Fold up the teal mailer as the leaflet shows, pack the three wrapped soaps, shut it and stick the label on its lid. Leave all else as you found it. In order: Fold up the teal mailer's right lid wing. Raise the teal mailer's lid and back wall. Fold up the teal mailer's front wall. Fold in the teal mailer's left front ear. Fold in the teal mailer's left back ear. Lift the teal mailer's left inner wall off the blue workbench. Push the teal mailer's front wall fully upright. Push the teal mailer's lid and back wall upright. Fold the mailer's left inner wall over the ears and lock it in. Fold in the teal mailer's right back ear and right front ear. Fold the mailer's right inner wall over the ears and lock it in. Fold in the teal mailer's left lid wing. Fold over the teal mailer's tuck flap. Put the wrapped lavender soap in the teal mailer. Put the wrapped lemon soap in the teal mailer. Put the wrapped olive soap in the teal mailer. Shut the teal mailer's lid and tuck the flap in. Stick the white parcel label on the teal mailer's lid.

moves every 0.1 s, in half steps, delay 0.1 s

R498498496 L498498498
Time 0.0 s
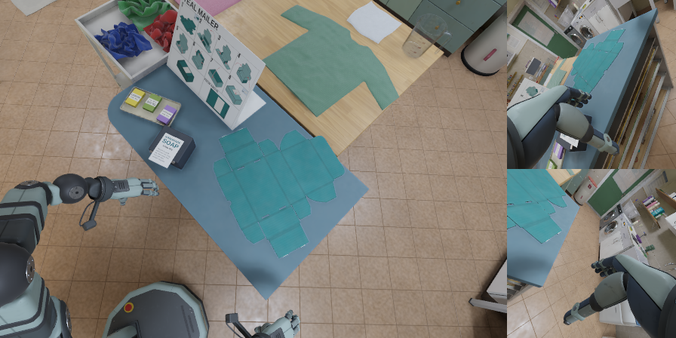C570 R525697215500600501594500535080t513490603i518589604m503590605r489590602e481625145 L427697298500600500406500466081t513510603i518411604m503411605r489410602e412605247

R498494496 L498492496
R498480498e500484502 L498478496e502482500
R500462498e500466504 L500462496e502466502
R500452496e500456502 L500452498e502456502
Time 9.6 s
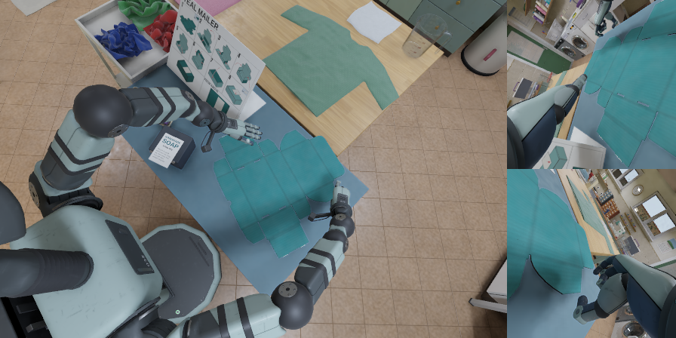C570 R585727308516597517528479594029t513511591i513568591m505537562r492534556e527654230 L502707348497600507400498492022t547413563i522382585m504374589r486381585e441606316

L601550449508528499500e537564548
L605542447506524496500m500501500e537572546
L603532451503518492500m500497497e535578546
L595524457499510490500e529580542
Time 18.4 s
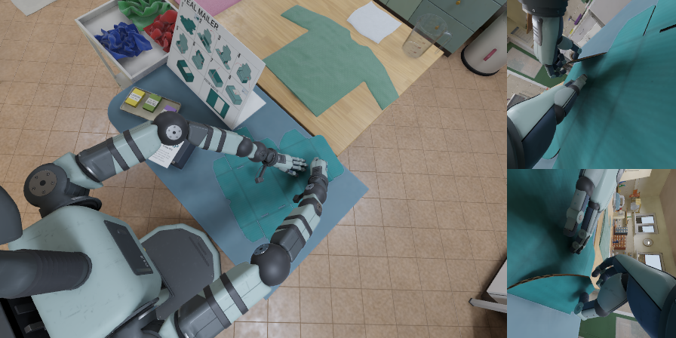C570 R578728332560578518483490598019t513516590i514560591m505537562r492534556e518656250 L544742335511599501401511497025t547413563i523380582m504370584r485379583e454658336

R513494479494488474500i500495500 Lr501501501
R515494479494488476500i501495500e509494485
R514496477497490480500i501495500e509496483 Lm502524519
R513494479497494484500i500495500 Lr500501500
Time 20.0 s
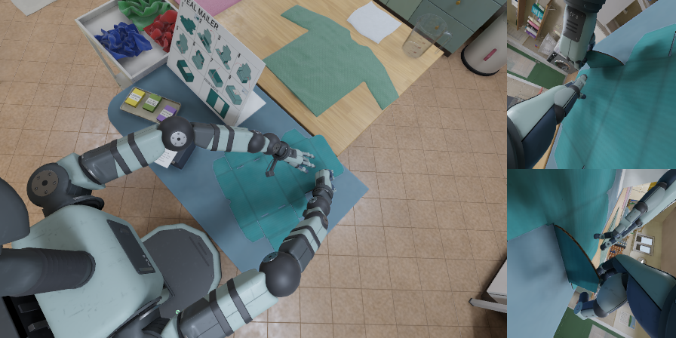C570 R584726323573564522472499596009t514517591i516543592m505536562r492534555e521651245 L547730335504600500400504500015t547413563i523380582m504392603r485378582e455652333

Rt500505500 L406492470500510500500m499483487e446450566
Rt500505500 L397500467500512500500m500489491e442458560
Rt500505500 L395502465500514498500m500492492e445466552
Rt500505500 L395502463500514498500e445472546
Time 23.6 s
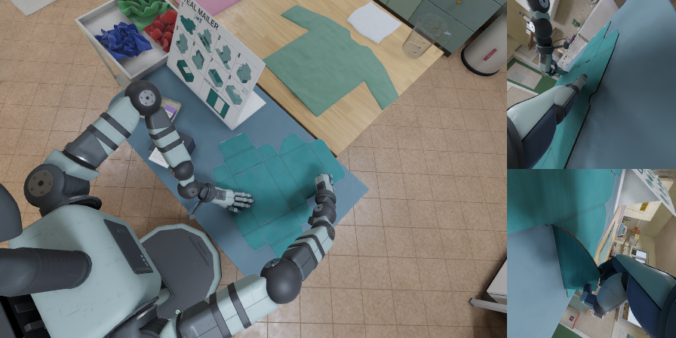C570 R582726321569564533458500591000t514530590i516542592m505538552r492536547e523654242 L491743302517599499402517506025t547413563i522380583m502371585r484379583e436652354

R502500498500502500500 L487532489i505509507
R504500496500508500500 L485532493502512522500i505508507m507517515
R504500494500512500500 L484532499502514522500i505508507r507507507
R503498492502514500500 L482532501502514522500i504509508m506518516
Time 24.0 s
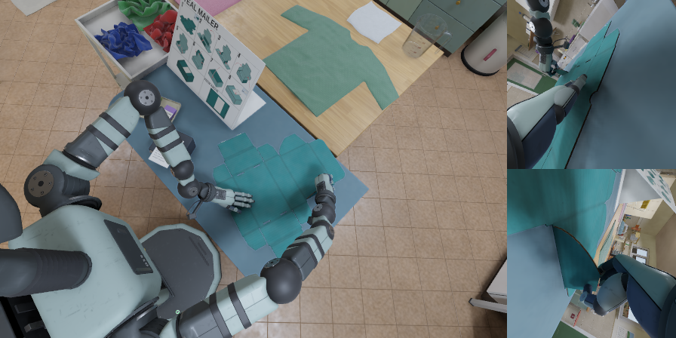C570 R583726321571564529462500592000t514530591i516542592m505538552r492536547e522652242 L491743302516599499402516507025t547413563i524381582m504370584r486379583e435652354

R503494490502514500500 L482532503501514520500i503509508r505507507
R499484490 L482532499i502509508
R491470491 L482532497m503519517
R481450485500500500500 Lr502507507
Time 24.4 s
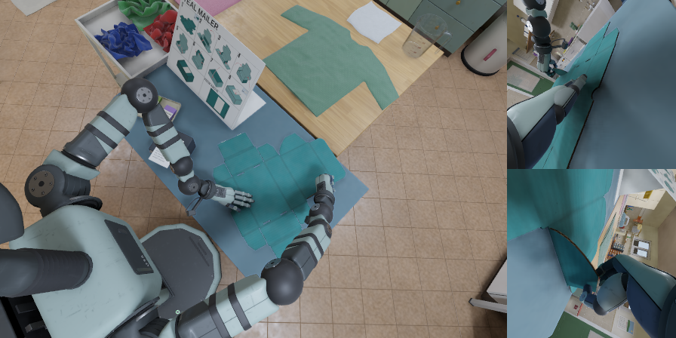C570 R582722319572564526467499594000t514530591i516542592m505538552r492536547e522647241 L491743304516599498402516510025t547413563i526380582m506370584r488379582e433652356

R473438482498496500500 Li500509509m502520517
R464432478498494500500e492428470 Lm501520517
R456434475500494500500 Li499509509m501520518r501507506
R450438471500496502500 Li499507508m500520518r500507506
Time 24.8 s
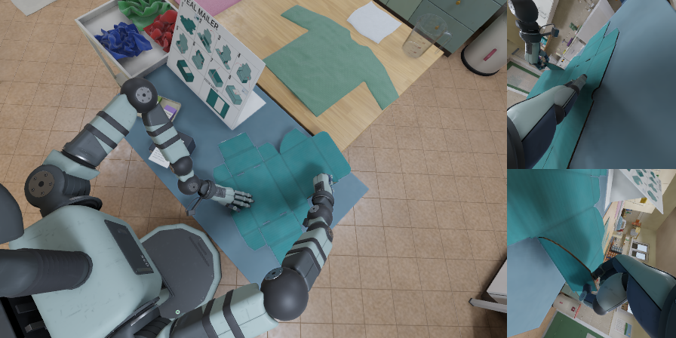C570 R575709315572564529463499593000t515530591i516542592m505538552r492536547e521631235 L491743304516599498402516510025t547413563i525380582m506370584r488379582e433652356

R444446470500494502500i504484485r500501500 Li499507507m500521518
R440452468 Li498507507m500520518r500507507
R436460466498494502500 Li498508508r500508508
R431468463498494502500 Li498507507
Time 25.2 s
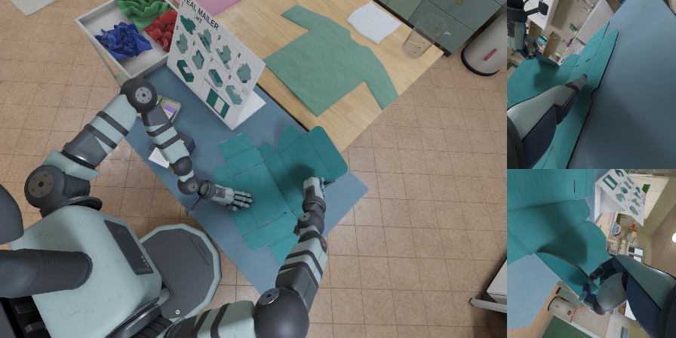C570 R563699308570564531460499592000t515530591i516542592m505538552r492537547e516617228 L491743303516599498402516511026t547413563i524380582m504370584r486379582e433652356

R429476461500494502500
R427486463500494502500e483466461 Lm501520517r500507507
R427494463500494500500 Li498507507
R427502461500492502500 Lm501521517
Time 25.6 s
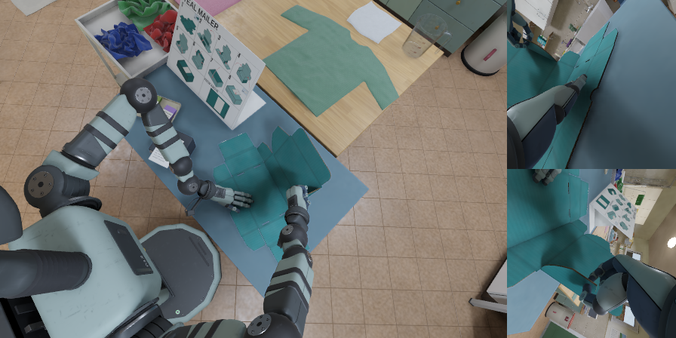C570 R548696300568564535456499590000t515530591i516541591m505538552r492537547e512609220 L491743303516599498402516511025t547413563i523380582m504370584r485379582e433652356

R427510461500490502500 Lm501522518
R427520463502490504500 Li499506506m501523518r501507507
R431528465504490504500
R433536465504490504500
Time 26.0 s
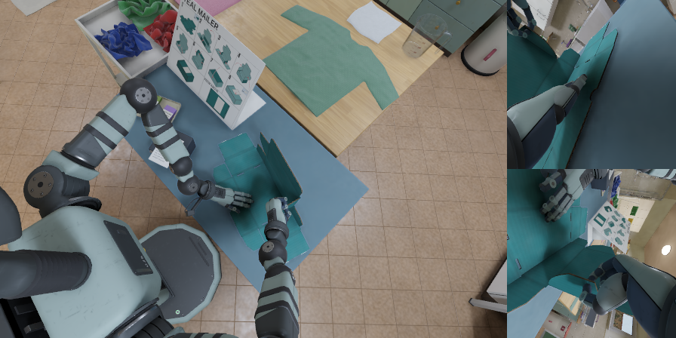C570 R533699292565564541449496586000t515530591i516541591m505538552r492537547e513610213 L491743303516599498402516512025t547413563i522380582m503371585r485379583e433652356

R438542466502488502500 Lr501506506
R442550470502488504500 Lm502523518
R448556474504488504500 Li499505505
R454558477504490504500 Lm502523519
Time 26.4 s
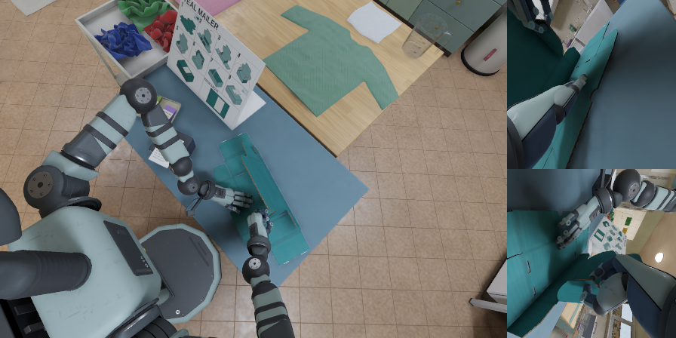C570 R520709285560564547443493582000t514530591i516542592m505538552r492537547e521620209 L491743303516599498402516512025t547413563i522380582m503371585r485379583e433652356

R465556480502492502500 Lr501505506
R473546486500492502500
R486528495 Li499505505m502524519r501505505
R509488507500502500500 Lr502506506
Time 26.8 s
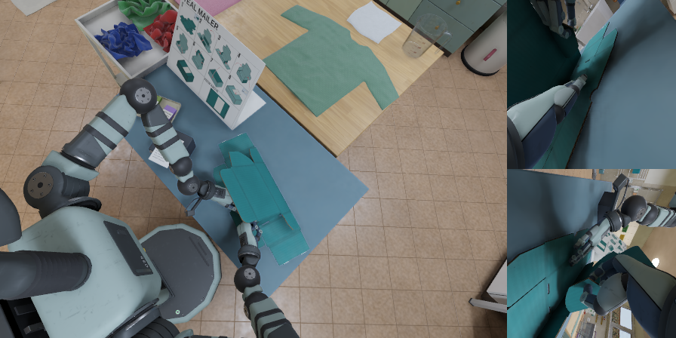C570 R515718282557564551439492579000t513530591i516542592m505538552r492537547e526632207 L491743303516599498402516511025t547413563i522380582m503370585r485379583e433652356

R531454518498508498500
R546438527496510498500 Lm502525520r502505505
R554440530494510498500
R558446532496510498500 Li500504504
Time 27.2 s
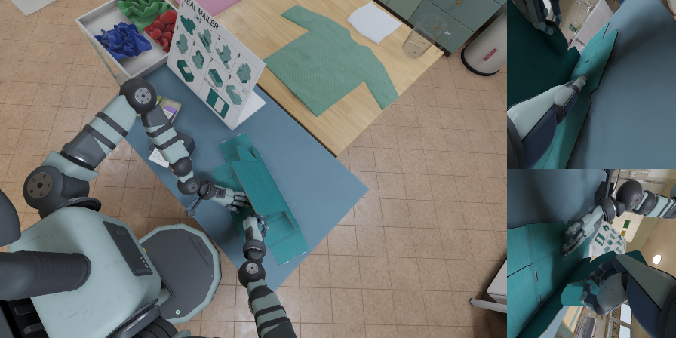C570 R522707286561565546444494582000t515530591i516542591m505538552r492537547e519618210 L491743303516599498402516511025t547413563i522380582m503370585r485379583e433652356

R562452532496512498500
R566460533496512498500 Lm502526520r501504505
R569468537496512496500 L486532501501504520500
R571476537496510496500 Lr501504504
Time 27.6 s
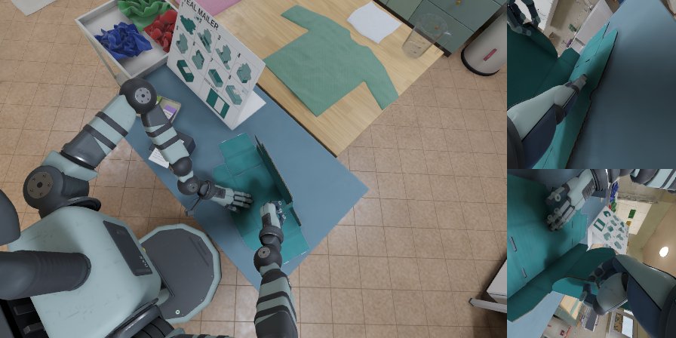C570 R536699293565565539451497587000t515530591i516541591m505538552r492537547e512609215 L491743303516599498402516512025t547413563i523380581m504370584r485378582e433652356

R573484537498510498500 Li499504505m502527521
R575492537498508498500
R568498533498508498500e514520525
R541502519e513516513 Li499504504m502528521
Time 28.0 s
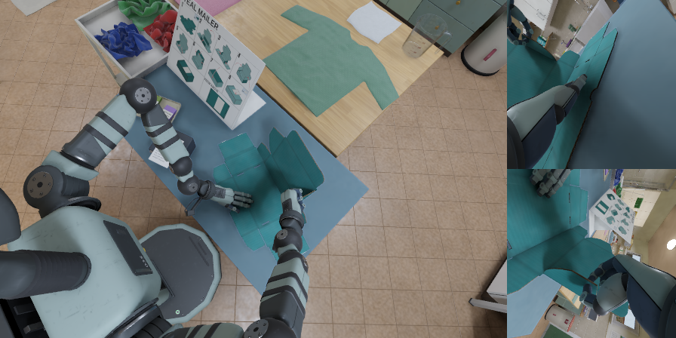C570 R552696302568565533457500590000t515530591i516541591m505538552r492537547e512610222 L491743303516599498402516512026t547413563i523379582m504370584r485379582e433652356

R514502505e506508504
Li499503503
Li499504504
hold
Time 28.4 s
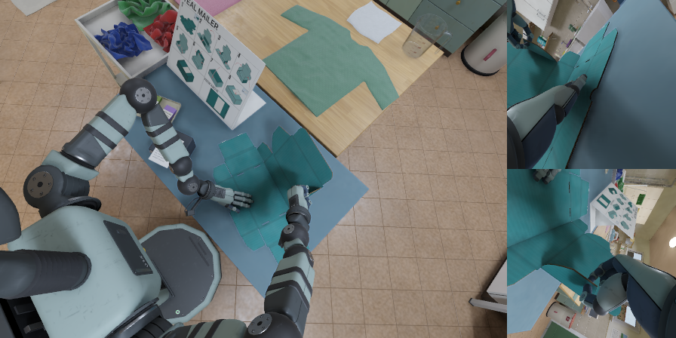C570 R552696302569565533457500590000t515530591i516541591m505538552r492537547e513611222 L491743303516599498402516512025t547413563i523380581m504370584r485379582e433652356

Lm502529521
hold
Lr500504503
hold
Lm501529521
Li498503504r501504504
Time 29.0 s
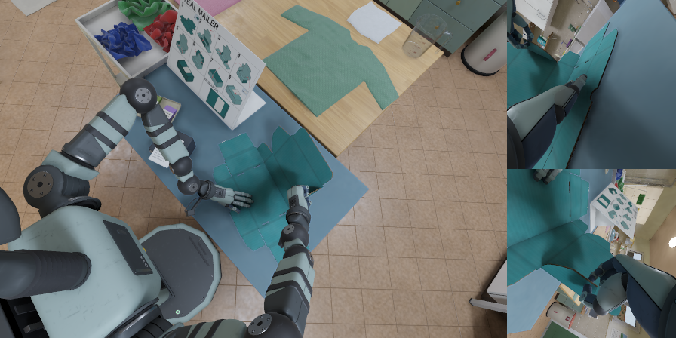C570 R552696302569565533457500590000t515530591i516541591m505538552r492537547e513611222 L491743303516599498402516512025t547413563i523380582m504371585r485379582e433652356

Rt502516490i504485488 Lm501530521
Rt501508496i502492495 Lr501503504
R500500500t500499500i500499500 Li499504504
Ri500501500 Li499505504r501504504
Lm502529521r501503504
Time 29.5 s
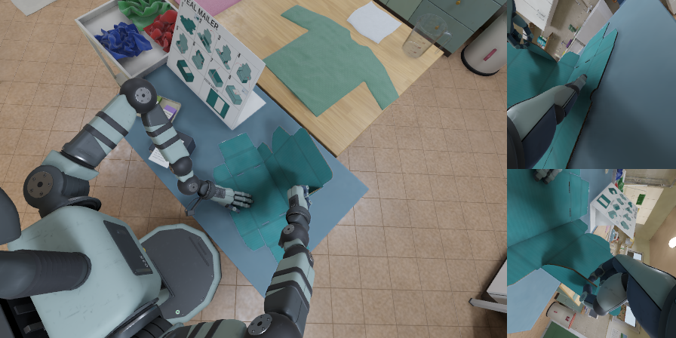C570 R552696302569565533457500590000t514529591i516541592m505538552r492537547e513611222 L491743303516599498402516512025t547413563i522380582m503371585r485379582e433652356

Rt500499500i500501500 Li499503503
Rt500498500i500502501 Lr501502503
Rt500494499i499506500m500500501r500500501 Lm502528521
Rt500492500i499512500m500499505r500499504 Lr501502502
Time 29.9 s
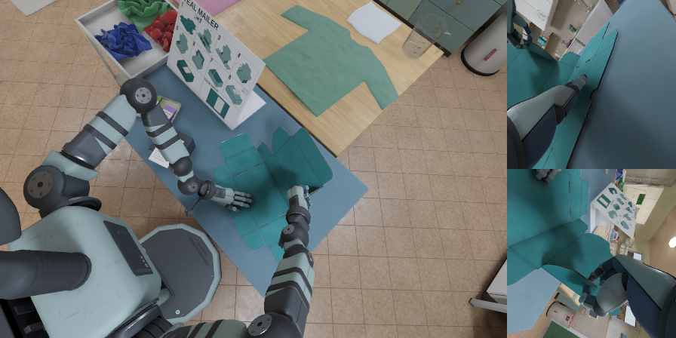C570 R552696302569565533457500590001t514527591i516543592m505538552r492537547e513611222 L491743303516599498402516512025t547413563i522380582m503371585r485379583e433652356

Rt499491500i498513500m500500506r500497505 Lr501503503
Rt499490501i498513500m500500506r500498506
Rt499490501i498512500m500500505 Li500503503r500503503
Rt499492500i499509500m500499504r500500503
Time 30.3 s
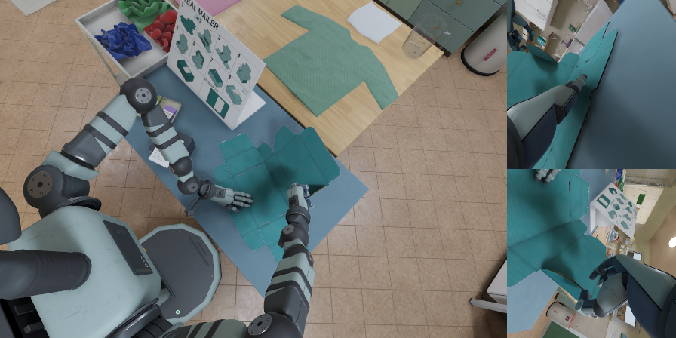C570 R552696302569565533457500590021t513515591i514560592m505537560r492534553e513611222 L491743303516599498402516512025t547413563i522380581m503370584r485378582e433652356

Rt500496499
Rt500500499 Li499503504
Rt500502499 Lm502529522
R498500500
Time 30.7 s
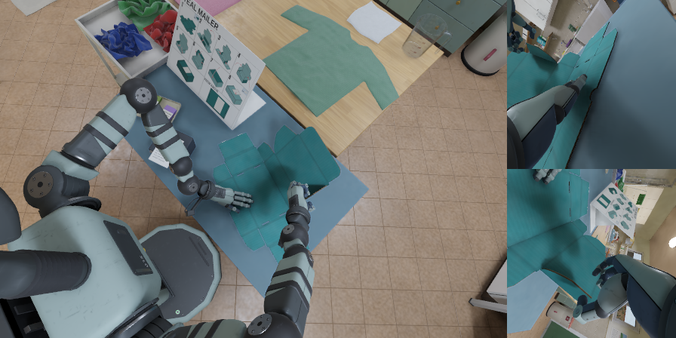C570 R552696302569565533457500590026t513511591i513565592m505536562r492534555e513611222 L491743303516599498402516512026t547413563i522379581m504370584r485378582e433652356

R496500498t500501500 L488530501
R494498496 L490528501
R489496493 L496520500
R483494491 L502512500i500503503
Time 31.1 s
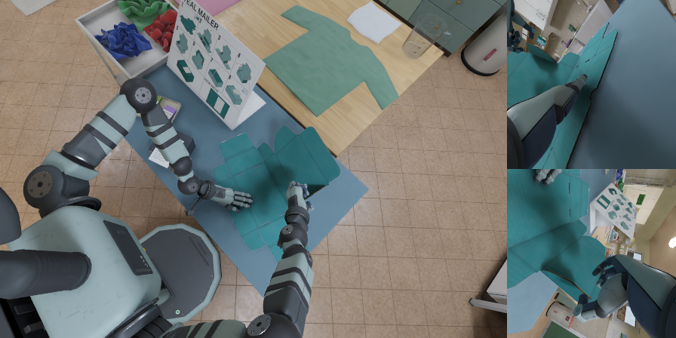C570 R551696302569565533457500590025t513513590i513565592m505536562r492534555e512610221 L491743303516599498402516512025t547413563i522380582m504370585r485379582e433651355

R477492488 L510502501i500503503r501501502
R471492484 L518494501
R469496484 L522484500i500498498m502525516r500498498
R467506484 L524474498i500497497r499498497
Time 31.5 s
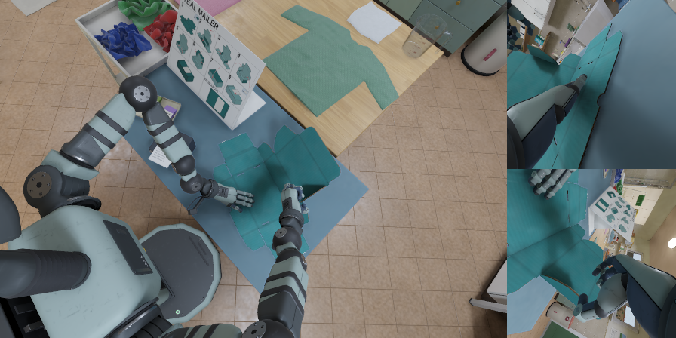C570 R546694299569565533457500590025t513513591i513565592m505536562r492534555e510607219 L494739303513599498402513513018t547413563i522383585m505383596r486380584e435646353

R469518486500500502500 L524466498i500497497m500514508
R471526488500500504500 L520458497m499506503
R473530490495500510500 L510460495500496504500m498493497
R479528491489502521500 L498472494500492500500i500500499m498481488r500498497
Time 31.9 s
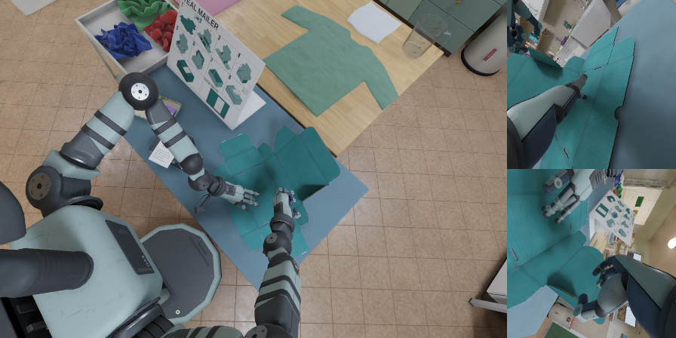C570 R540699296567566533457499590025t513513591i513565592m505536562r492534555e510607219 L499731303508600499401508513012t547413563i522379582m505398606r485380584e437637350

R486528495486502529500 L488486495502488498500m499479486e504494496
R492528495486502533500 L486494495502488498500m499485488
R494530494486502533500 L486498495500486496500m500492493
R493530492484502535500 L484498495500486496500m500495494
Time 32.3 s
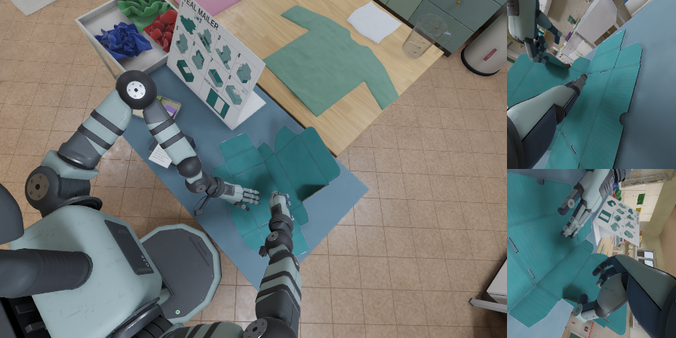C570 R537705295552582524458499591025t513513591i513565592m505536562r492534555e511609221 L497729302509600500401509505022t547413563i522380581m504376591r485380585e438636348

R492528495484502535500 L484496495500488496500m500496495
R492528495484502533500 L484494495500488496500
R492528495484502533500 L484496495502486496500m500498498
R492530495484502533500 L484496495502486496500
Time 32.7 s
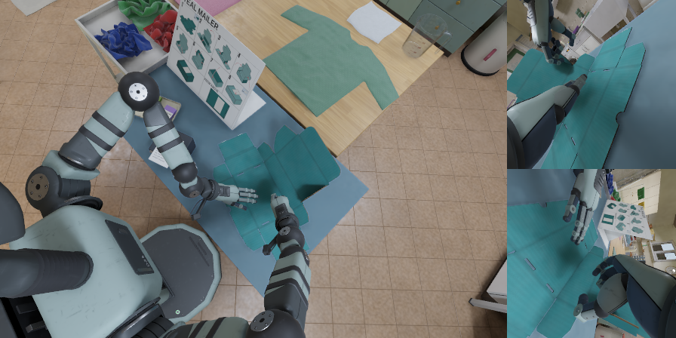C570 R535713293527596512460500592025t513513591i513565592m505536562r492534555e514613224 L493728301513599501401513494025t547413563i522380581m504372586r485380585e440635346

R493530492486504533500 L486496495500488496500
R493530492486504535500 L486496495500488496500
R494530494484502535500 L484496495502488496500
R492532495484502533500 L484496495502488496500
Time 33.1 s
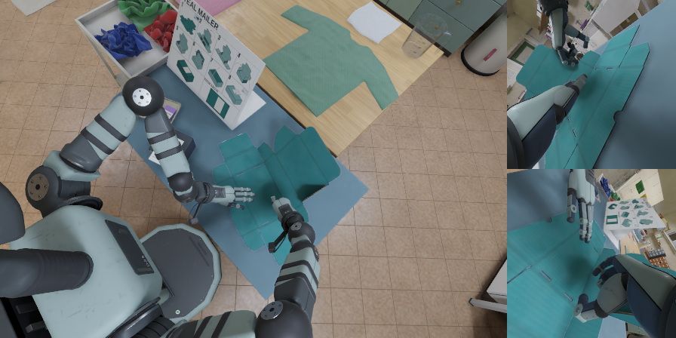C570 R533719292505600502462501592025t513513591i513565592m505536562r492534555e519621226 L491727300515599502402515486025t547413563i522380581m504371585r485380585e444634341

R494522496490502525500 L488496497500490496500
R496510498
L496498498
hold
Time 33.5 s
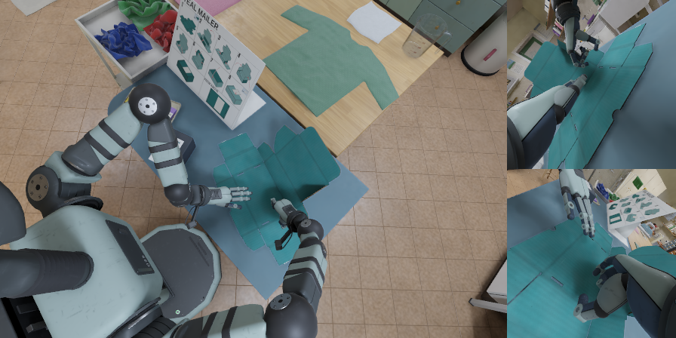C570 R532723291491599495462501593025t513513591i513565592m505536562r492534555e521626227 L489727300517599503403517481025t547413563i522380581m504371585r485380585e447633337

hold
hold
hold
R496498500 L498500498
hold
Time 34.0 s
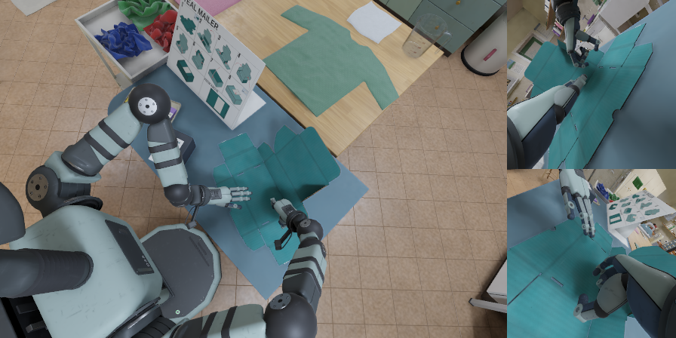C570 R532723291491600495462501593025t513513591i513565592m505536562r492534555e521626227 L489727300517599503403517481025t547413563i522380581m504371585r485380585e447633337

hold
L498498498r500499499
R498498500 Lt503502501i499502503m500502502
Lt516518511i496509510m499519514r500510508
Lt517543527i493520518m499564517r502547517
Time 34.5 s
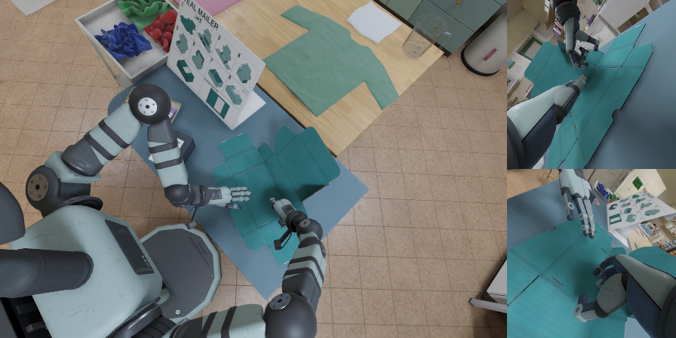C570 R532723291491600495462501593025t513513591i513565592m505536562r492534555e521626227 L489727300517599503403517481025t551416565i521382584m504376590r485382586e447633337

Lt498566537i492527519m501586487r505578497
Lt461578533i494520513m502569463r506572464
Lt451562518i497514507m502532460r504541457
Lt462535504
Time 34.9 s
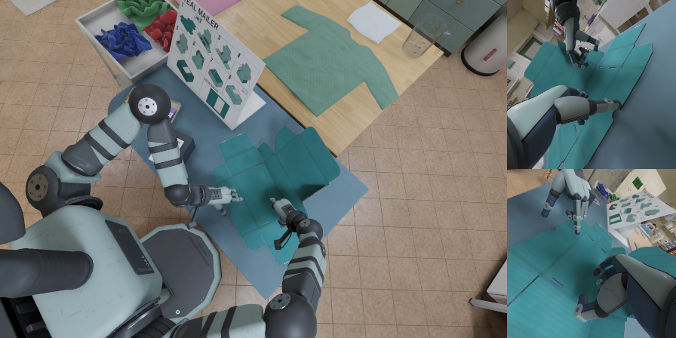C570 R532723291491600495462501593025t513513591i513565592m505536562r492534555e521626227 L489727300517599503403517481047t532494606i513408603m505462569r491466566e447633337

Lt482516497
Lt493506498r500500495
Rt500499502i500503501m500501502
Rt501491508i500514504m499505513r500500506
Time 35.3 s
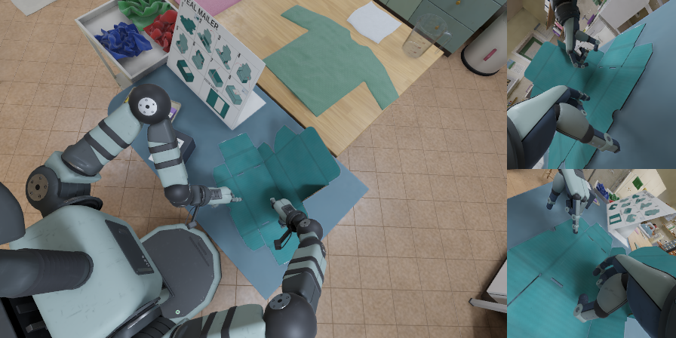C570 R532723291491600495462501593026t513513591i513566592m505536562r492534555e521626227 L489727300517599503403517481060t514510604i513411604m505464563r491467556e447633337

Rt501478510i501530503m498526531r498509528 Lt499501500
Rt500467504i504538498m498551532r496544541
Rt499465492i505528495m499562518r495567530
Rt498476489i504516494m500553499r497562509
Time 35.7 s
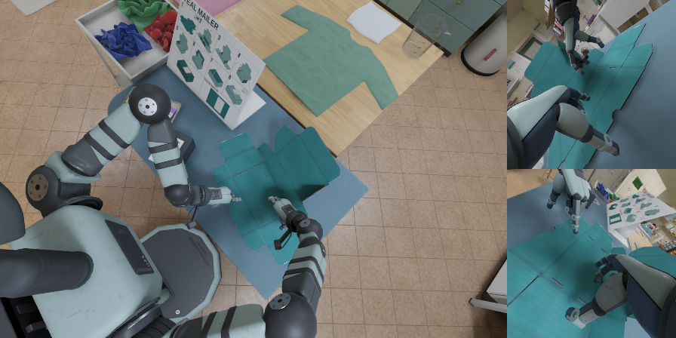C570 R532723291491600495462501593080t513482599i516604593m503581599r488569598e521626227 L489727300517599503403517481061t513511603i513411604m505464563r491466555e447633337

Rt499488491r502540491
hold
Ri499500500m500502499r502507497 Lt500498500
R498504500t500505504i500496503m500495504r501496504 L498500498t500495501i500504501
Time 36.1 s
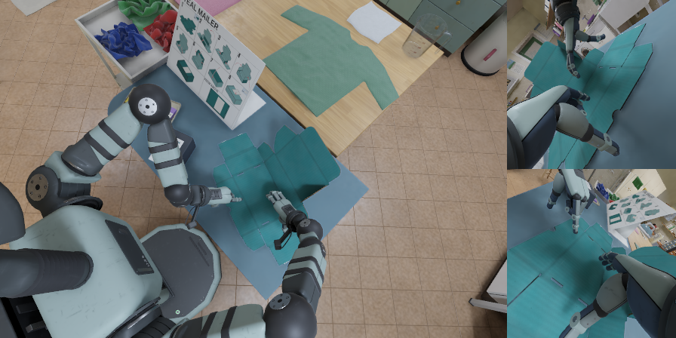C570 R532723291491600495462501593080t512470590i518609590m504610592r489609589e521626227 L489727300517599503403517481060t513510603i513411604m505464563r491466555e447633337

R498512500t500509507i500493506m500491507r500491508 L498504500t500492501i500507502
R496516500t500511508i500490508m500490508r500494504 L500506500t500490497i500510498
R496516500i500495504m500495504r500495503 L500506500t500490494i500510493
R498518500i500494504m500496503r500497502 L498506500i500510489
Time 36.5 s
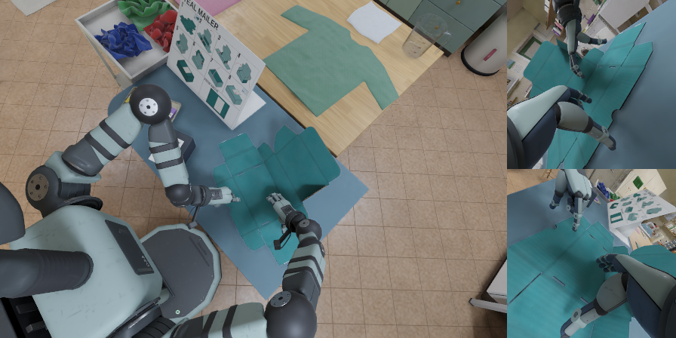C570 R532726291491600495462501593080t512480598i518601597m504600599r490601596e522628228 L490728300517599503403517481038t514495603i513424601m505464563r491466555e447634338

R498518498t500498499m500498500 L498506500i500509488
R498518498t500504502i500491504m500494502 L500504500i500503494
R498518500t500496497i500499500m500499500 L500504500t499511498i500502498
R498518500t500500501 L500506500t499502501i501506498m500500499
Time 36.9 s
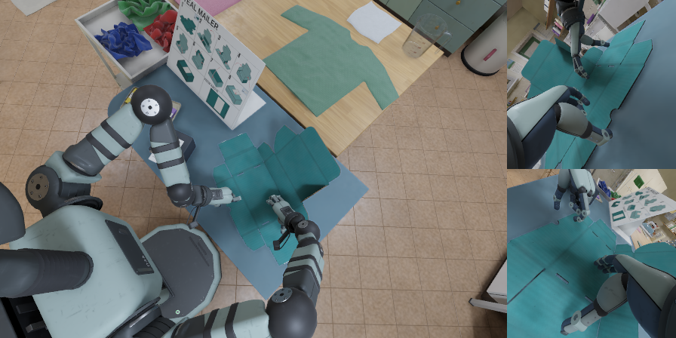C570 R532731291491600495462501593080t513481598i518595600m504597601r490599597e523631229 L490730300517599503403517481038t513498602i513430593m505464563r491466555e447635338

R496516500t500505502i500498501m500499500 L500506500t499505501i500501499
R496518498t501517506i500491503m500496501 L500506500t500497494i500500499
R496518498t500501500i500502499m500501500 L498508500t500492486
R496518498t500495498i500505498 L498510498t501487493i501505499
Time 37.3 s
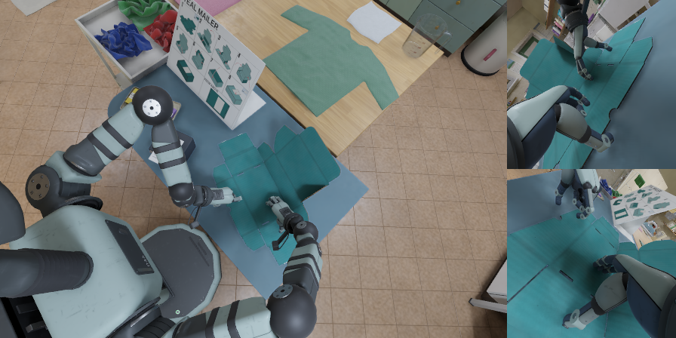C570 R532734291491600496462501593080t513490602i518591602m504594601r490599597e523633230 L491731300517599503403517481034t514494599i513432591m505464562r491466555e448637339

R494522496 L498510498t500487503i501513497m501500498r500500498
R492530497m499504500 L500510500t499505502i499499500m500500501r501500500
R492536497494500500500 L502510504t499504494i499495501m500500501r500500501
R492536497t499499500m500504502 L502508504t499506493
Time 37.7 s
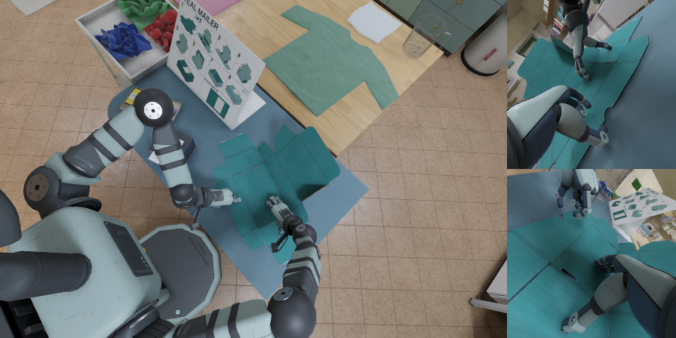C570 R531735291492600500463497593080t512481599i518598599m503595599r490599597e524635230 L491733300517598503403517481028t513490597i513435591m505464562r492467555e448639339

L500504504t500501494
Rt500501500m500507503 Lt500499499i500501500
Lt500498499i500499500
Rm500509503 Lt500499499
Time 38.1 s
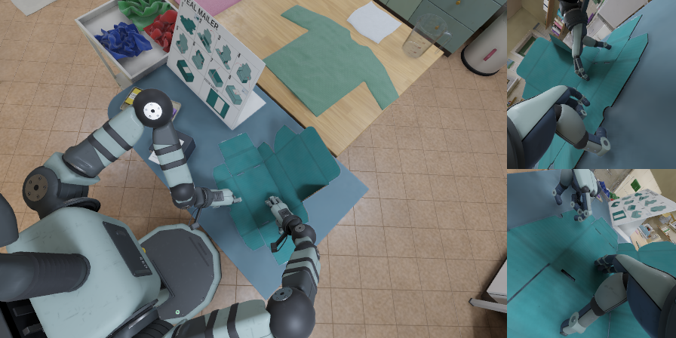C570 R532735291492600501463497593080t513480598i518598599m504595599r490599597e524636229 L491734300517598503403517481029t513490591i513433591m505464562r491466556e448639339

Li500499500
Rt500501500m499509501
Rm499510501 L503500508
L503500510
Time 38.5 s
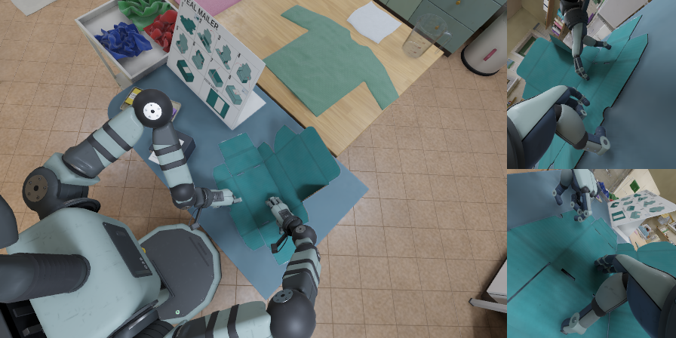C570 R532735291492600501463496593080t512481598i518598599m504598600r490599597e524636229 L491734300517598503403517481029t513490591i513432591m505464562r491466556e448639340

Rt501501501m499508501
Rt502501501m499502501
Rt502502501m499499502
Rt501503501m499496503
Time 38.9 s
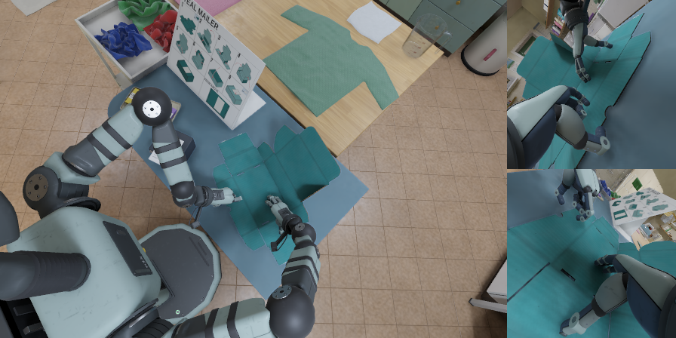C570 R531735292492600499462498593080t513479598i518598599m504609599r490599597e524636230 L491734301517598503403517481029t513490591i513432591m505464562r491466556e447639340

Rm499494503 L500506502
Rt501504502m499492503 L500512504
R493532492t500504502m499491504 L500514506
Rt500505502m499489504 L500514506
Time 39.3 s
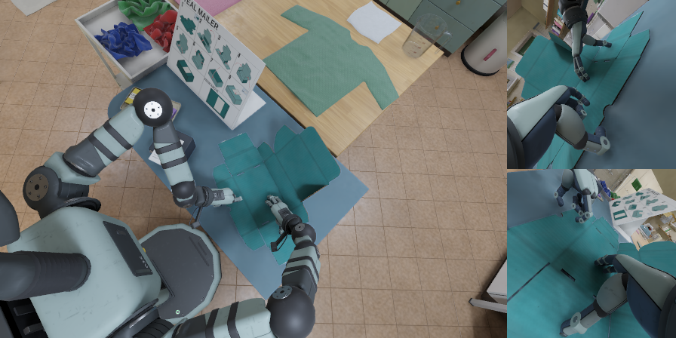C570 R531735292492600499462498593080t513478597i518597599m504608598r490599597e524636230 L491736301517598503403518481029t513490591i513432591m505464562r491466556e447641341

Rm499488504 L500512504
Rt501505502m499485504
Rt500503502m500488503
Rt500507504i500496502m500487504
Rt500516506i500492503m500486504 Le498508504
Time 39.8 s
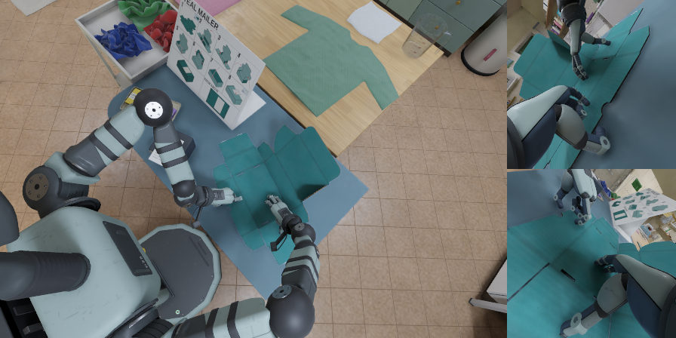C570 R531736292492600500462498593080t513478597i517597599m503607597r490600597e524636230 L491737302517598503403517481029t513489591i513432591m505464562r491466556e447641341

Rt501526508i500486504m500483505 L504504502
Rt501528508i500485504 L506504504
Rt501529508i500485504m500484505 L513504507
Rm500484505 L517504511
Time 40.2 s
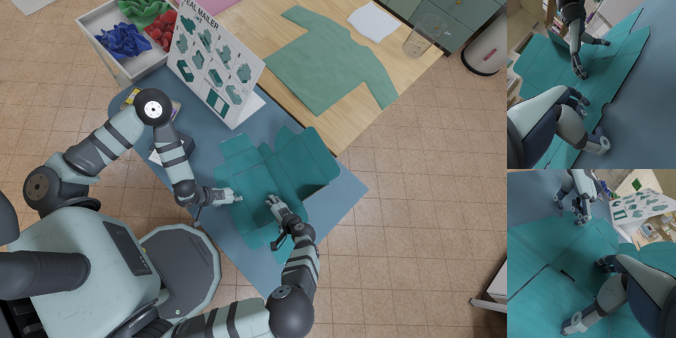C570 R531735292492600499462498593080t513481598i518595600m503604597r490599597e524636230 L492737302517599503403517481029t513490591i513432591m505464562r491466556e447642342

Rt501527507 L521504511t499500500
L521504511
L519504509
L517504509t499498500
